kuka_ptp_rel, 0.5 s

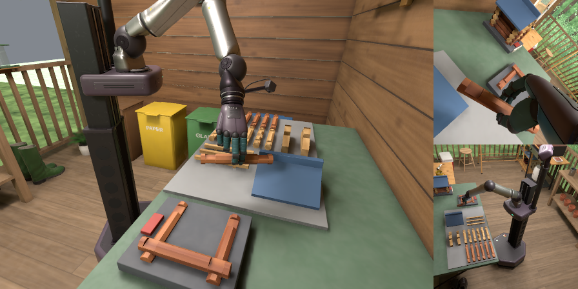R joints 17 58 -40 92 4 17 57, 410 -454 141, 0 0 -100, -10 -100 0, 21, tips 15 29 124, 24 64 126, 7 65 125, -10 42 56, -22 42 51. Torso joints 823. Base. Camera 305 -966 438, 9 89 -45, 100 -9 2

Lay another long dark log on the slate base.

PTP_REL {A1 11.98, A2 9.15, A3 0.09, A4 -10.28, A5 1.42, A6 3.90, A7 5.63}
GRIP(5.9)
SET_torso({t1 -2.0})
